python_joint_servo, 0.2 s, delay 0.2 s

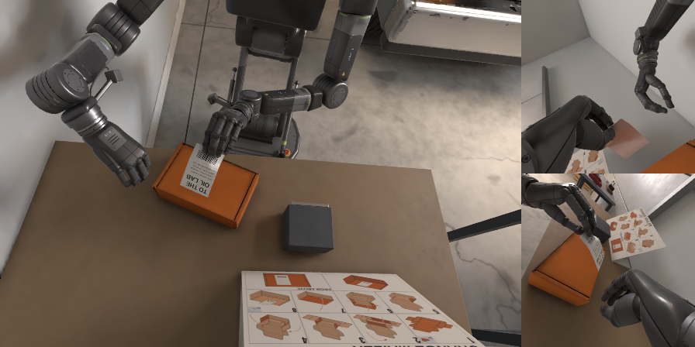R joints 67 30 -34 64 75 -85 -54, 621 -225 956, 13 -2 -99, 34 94 2, 4, tips 15 39 124, 21 58 125, 4 57 125, -13 57 122, -27 60 109. L joints 26 5 -55 94 -90 -43 93, 537 -75 966, 96 -19 -22, -20 11 -97, 0, tips 15 -42 124, 21 -54 125, 4 -53 126, -12 -48 121, -27 -50 109. Torso joints 276. Base. Camera 854 47 1570, -43 2 -90, -18 98 10
right.servo_j([1.173, 0.519, -0.593, 1.116, 1.316, -1.481, -0.950])
right.gripper.move(0.004)
right.move_thumb(0.015, 0.039, 0.124)
right.move_index(0.021, 0.058, 0.125)
right.move_middle(0.004, 0.057, 0.125)
right.move_ring(-0.013, 0.057, 0.122)
right.move_little(-0.027, 0.060, 0.109)
left.servo_j([0.454, 0.087, -0.956, 1.649, -1.571, -0.742, 1.621])
left.gripper.move(0.000)
left.move_thumb(0.015, -0.042, 0.124)
left.move_index(0.021, -0.054, 0.125)
left.move_middle(0.004, -0.053, 0.126)
left.move_ring(-0.012, -0.048, 0.121)
left.move_little(-0.027, -0.050, 0.109)
torso.move(0.276)
base.move(0.000, 0.000, 0.000)

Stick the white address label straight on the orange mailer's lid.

right.servo_j([1.171, 0.520, -0.593, 1.118, 1.313, -1.477, -0.950])
right.gripper.move(0.006)
right.move_thumb(0.015, 0.036, 0.124)
left.servo_j([0.463, 0.076, -0.973, 1.626, -1.596, -0.743, 1.652])
left.move_thumb(0.015, -0.053, 0.120)
left.move_index(0.020, -0.046, 0.122)
left.move_middle(0.005, -0.048, 0.123)
left.move_ring(-0.012, -0.048, 0.120)
left.move_little(-0.027, -0.051, 0.109)
